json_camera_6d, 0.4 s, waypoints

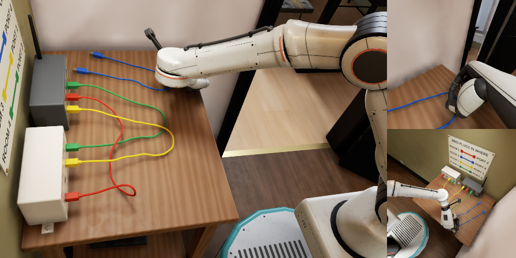R -66 -159 1060, -45 22 87, 76 -41 50, 0, tips 25 57 155, 26 74 157, 10 64 89, -14 61 79, -31 59 72. Base. Camera 717, 16 -63 -76
{"arm": {"position": [-0.066, -0.159, 1.060], "rotation": [-0.465, -0.885, -0.012, 0.764, -0.409, 0.500], "gripper": 0.000, "thumb": [0.025, 0.057, 0.155], "index": [0.026, 0.074, 0.157], "middle": [0.010, 0.064, 0.089], "ring": [-0.014, 0.061, 0.079], "little": [-0.031, 0.059, 0.072]}, "base": [0.000, 0.000, 0.000]}

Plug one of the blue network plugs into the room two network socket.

{"arm": {"position": [-0.035, -0.130, 1.044], "rotation": [-0.408, -0.913, 0.027, 0.815, -0.351, 0.461], "gripper": 0.000, "thumb": [0.027, 0.074, 0.145], "index": [0.030, 0.057, 0.147], "middle": [0.010, 0.065, 0.089], "ring": [-0.014, 0.062, 0.079], "little": [-0.030, 0.059, 0.073]}, "base": [0.000, 0.000, 0.000]}
